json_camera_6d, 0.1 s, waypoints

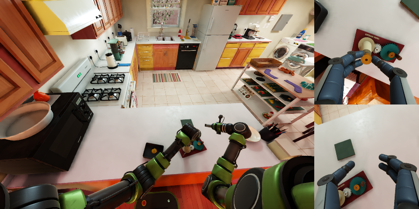R 425 171 819, 8 15 99, 98 15 -10, 56, tips 0 -37 145, 12 37 147, -12 36 147. L 243 283 775, -1 69 72, 87 -35 35, 15, tips 0 18 145, 12 -14 145, -12 -14 145. Base. Camera 1808, 1 -69 -72
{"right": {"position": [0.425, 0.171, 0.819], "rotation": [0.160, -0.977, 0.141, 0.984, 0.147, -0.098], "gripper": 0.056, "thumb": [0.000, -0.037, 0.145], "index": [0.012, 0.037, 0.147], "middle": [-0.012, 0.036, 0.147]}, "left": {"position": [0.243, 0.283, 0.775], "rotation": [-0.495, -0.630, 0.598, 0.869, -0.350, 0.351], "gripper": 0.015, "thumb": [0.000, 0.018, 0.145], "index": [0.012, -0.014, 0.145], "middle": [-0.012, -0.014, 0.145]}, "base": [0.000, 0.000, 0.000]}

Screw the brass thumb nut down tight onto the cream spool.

{"right": {"position": [0.425, 0.172, 0.818], "rotation": [0.160, -0.977, 0.141, 0.984, 0.147, -0.098], "gripper": 0.057, "thumb": [0.000, -0.037, 0.145], "index": [0.012, 0.036, 0.147], "middle": [-0.012, 0.036, 0.147]}, "left": {"position": [0.242, 0.284, 0.777], "rotation": [-0.486, -0.638, 0.597, 0.874, -0.347, 0.341], "gripper": 0.001, "thumb": [0.000, 0.009, 0.142], "index": [0.012, -0.005, 0.142], "middle": [-0.012, -0.007, 0.142]}, "base": [0.000, 0.000, 0.000]}
